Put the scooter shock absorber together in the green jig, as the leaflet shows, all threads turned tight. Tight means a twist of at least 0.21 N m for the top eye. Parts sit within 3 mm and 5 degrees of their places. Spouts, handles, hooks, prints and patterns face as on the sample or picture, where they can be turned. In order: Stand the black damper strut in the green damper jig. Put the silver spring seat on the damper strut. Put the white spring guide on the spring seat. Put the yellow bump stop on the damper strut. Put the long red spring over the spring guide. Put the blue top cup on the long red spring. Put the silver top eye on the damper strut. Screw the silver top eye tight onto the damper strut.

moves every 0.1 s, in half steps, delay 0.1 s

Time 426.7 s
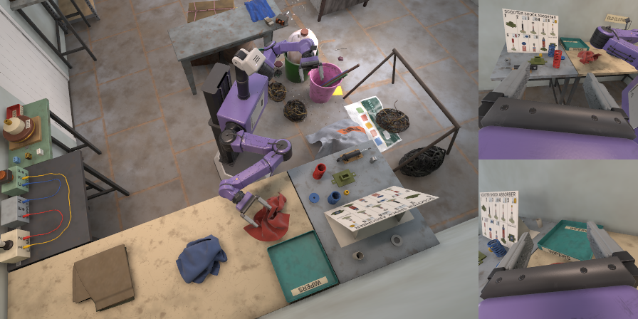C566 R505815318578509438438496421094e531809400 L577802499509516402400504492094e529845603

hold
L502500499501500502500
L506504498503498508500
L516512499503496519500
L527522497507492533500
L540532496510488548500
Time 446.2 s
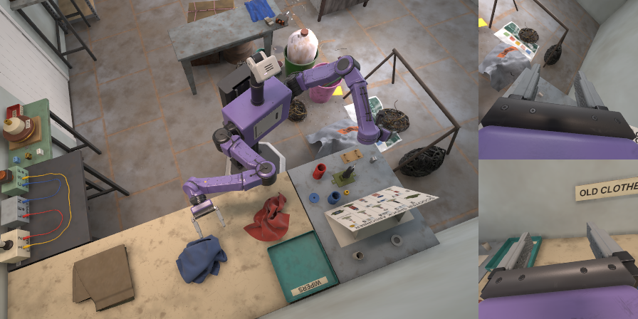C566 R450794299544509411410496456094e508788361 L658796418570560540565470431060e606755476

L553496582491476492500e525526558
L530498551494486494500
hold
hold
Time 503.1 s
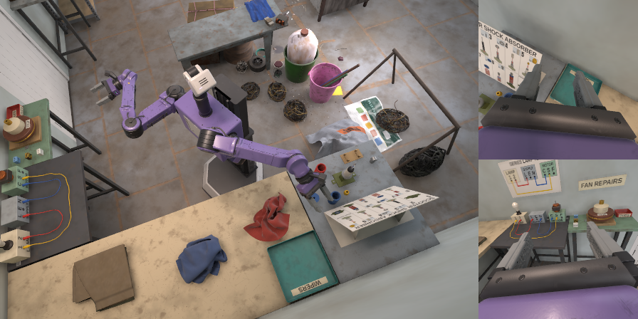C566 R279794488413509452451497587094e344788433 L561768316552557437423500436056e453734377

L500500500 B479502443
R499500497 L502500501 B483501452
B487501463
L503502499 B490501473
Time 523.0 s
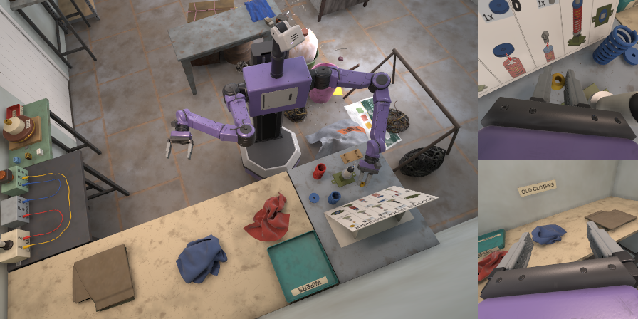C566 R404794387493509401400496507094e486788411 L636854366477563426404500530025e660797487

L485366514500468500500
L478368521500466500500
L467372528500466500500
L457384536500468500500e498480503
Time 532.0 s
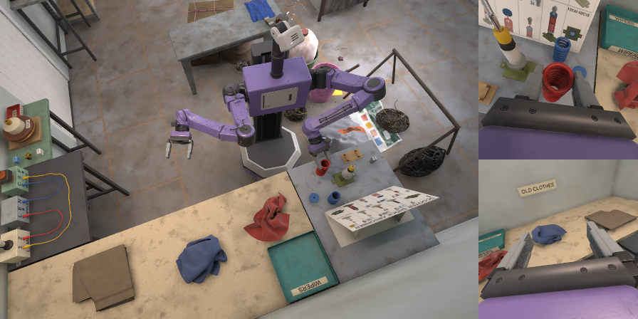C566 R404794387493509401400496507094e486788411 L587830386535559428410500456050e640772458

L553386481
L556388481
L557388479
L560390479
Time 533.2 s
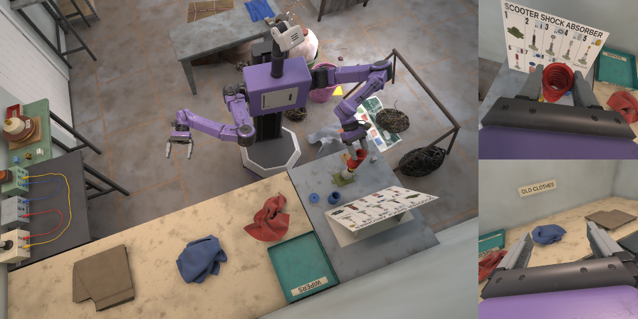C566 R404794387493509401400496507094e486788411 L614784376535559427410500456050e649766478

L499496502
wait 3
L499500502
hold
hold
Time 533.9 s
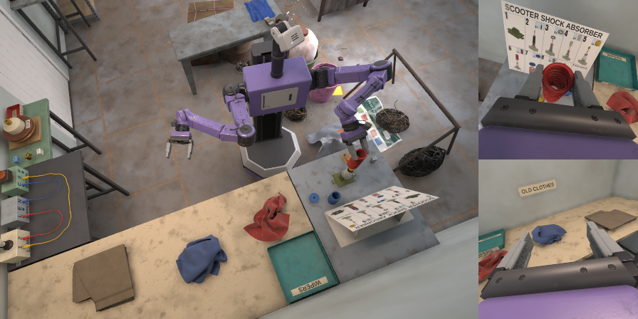C566 R404794387493509401400496507094e486788411 L614784376535559427410500456050e649766478

L499498502
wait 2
L512500511500500500504
L526504519
L540522526
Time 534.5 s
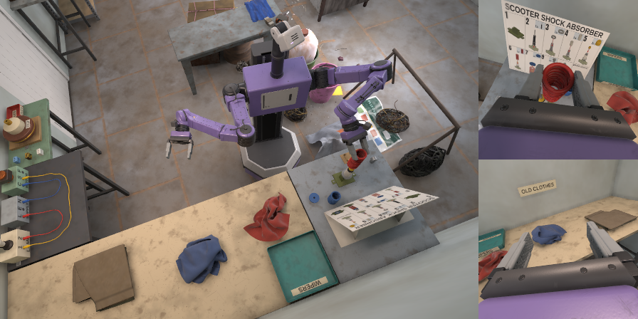C566 R404795387493510401400496507094e486788411 L614784377535559428410500456050e649766478

L542544528
L530574519
L513594509
L500602503
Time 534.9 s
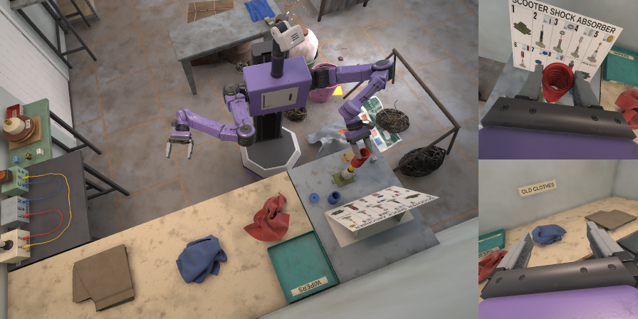C566 R404794387493509401400496507094e486788411 L621793381535559427410500456051e654773484

L496596502
L498576503
L499556504
L500542503
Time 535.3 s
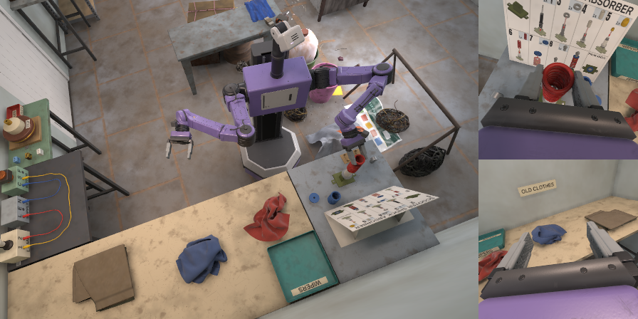C566 R404794387493510401400496507094e486788411 L621810381535559427410500456051e656778484

L499540502
L499546502
L498552503
L498556503
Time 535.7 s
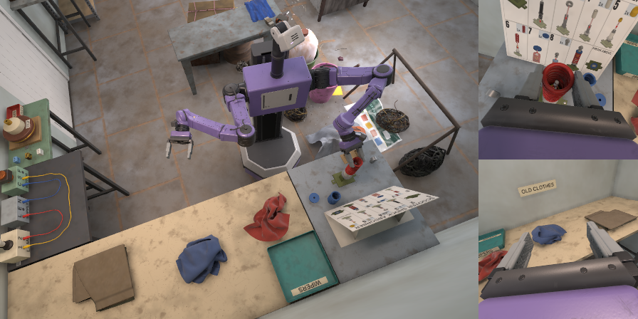C566 R404794387493509401400496507094e486788411 L621818381535559427410500456051e657781484

L499554502
L499544502
L499534502
L498518503
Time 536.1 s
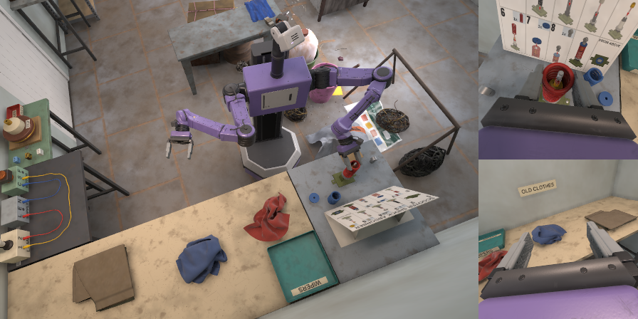C566 R404794387493510401400496507094e486788411 L621828381535559427410500456051e657783483

hold
hold
hold
hold
L500502500502500501521
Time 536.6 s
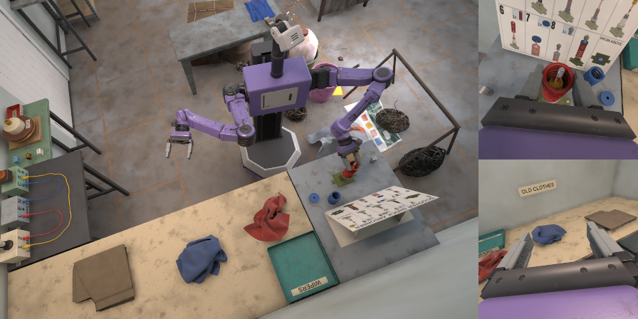C566 R404794387493509401400496507094e486788411 L621829381536558427410500456051e657784482

hold
hold
hold
hold
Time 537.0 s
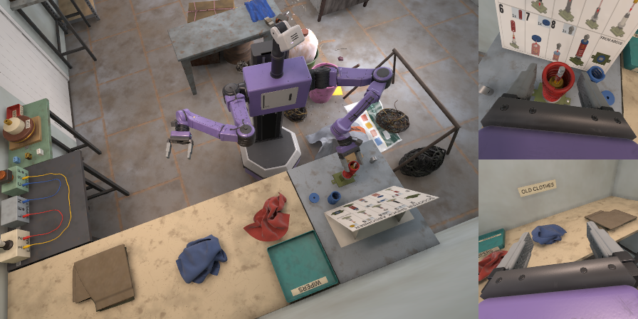C566 R404794387493509401400496507094e486788411 L621829381535559428410500456072e657784482

hold
L498482503
L497462508
L493428513e503490517
L484410516500502500503
L455422512500506500500
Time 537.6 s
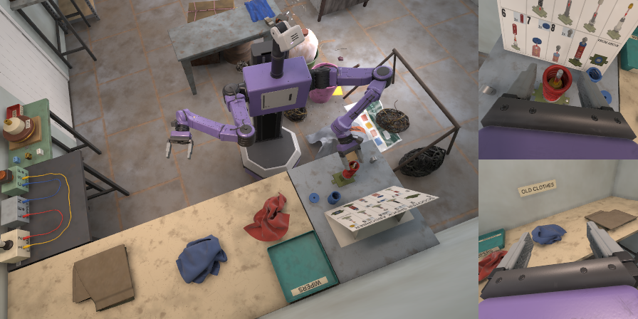C566 R404794387493509401400496507094e486788411 L620824382535559427410500456072e657783484

L422454503498514499500
L395504488498520499500
L387540472498524499500
L390570460497526500500
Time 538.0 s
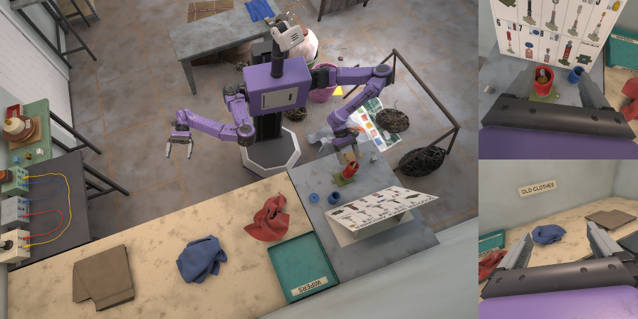C566 R404794387493509401400496507094e486788412 L609814383531558425407500462075e655778480

L402584451497528500500
L414596445496530499500
L423602442496532499500
L433606439496534499500
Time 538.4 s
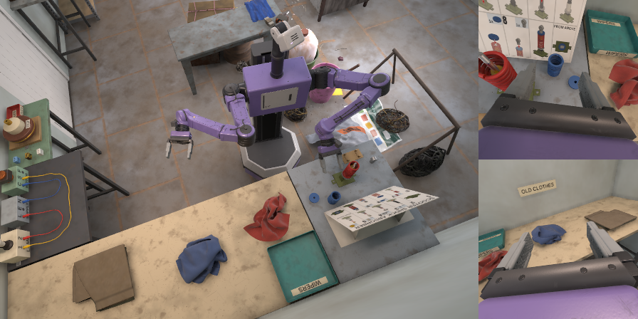C566 R404794387492509401400496507094e486788412 L591827375519557420403500477075e648778466

L441608438497532500500
L451606438497530500500
L458602442497526500500
L470582453497522500500
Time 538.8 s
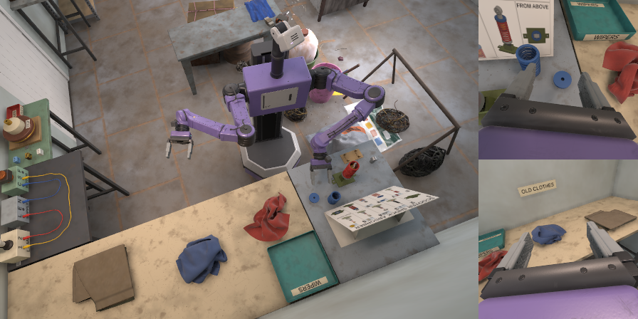C566 R404794387493509401400496507094e486788411 L580846364503556417400500496075e643787455

L479560468497516500500
L491532481
hold
hold
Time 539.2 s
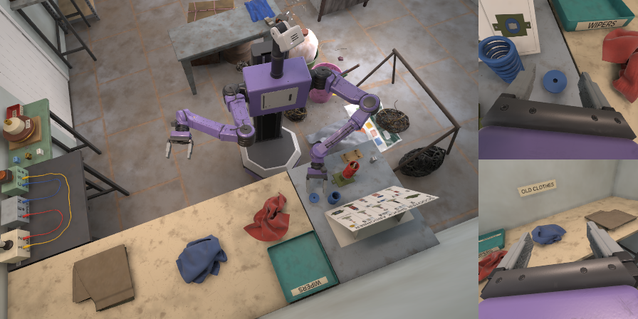C566 R404794387493510401400496507094e486788411 L575858358495555417400500507075e640794450

L502500501
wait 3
L501500498
hold
hold
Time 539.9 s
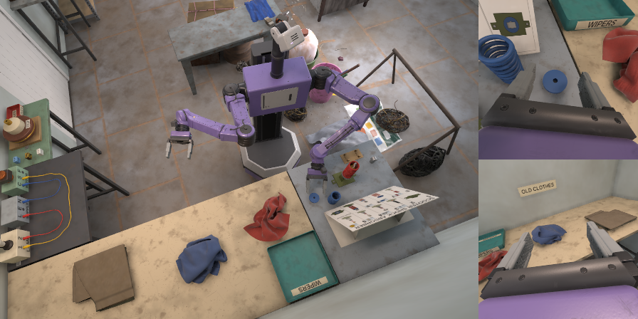C566 R404794387493509401400496507094e486788411 L575858357494555416400500507075e640794450

hold
L500510497
L500522493
L499536487
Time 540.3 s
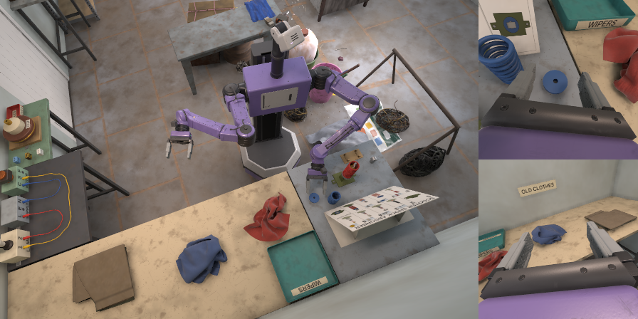C566 R404794387493509401400496507094e486788411 L575859357494555416400500507075e640795450

L499542484
L498540486
L498534489
L500528490
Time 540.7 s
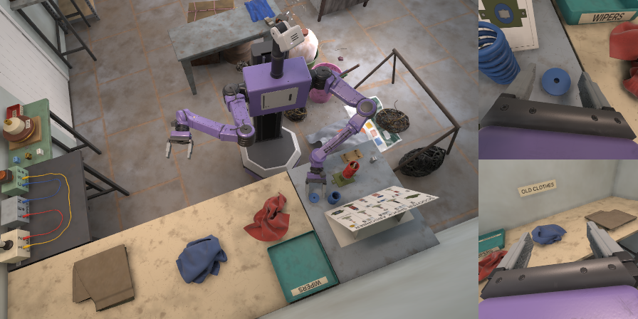C566 R404794387493509401400496507094e486788411 L575866354494555416400500507075e637799448

L501524491
L499516494
L500506497500500500467
hold
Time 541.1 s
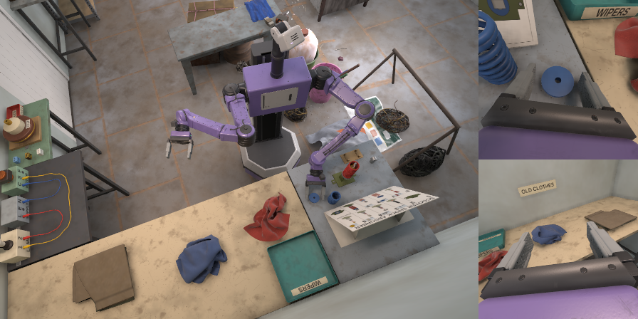C566 R404794387493509401400496507094e486788411 L575870353494555416400500507075e636801446

L500496500
hold
hold
hold
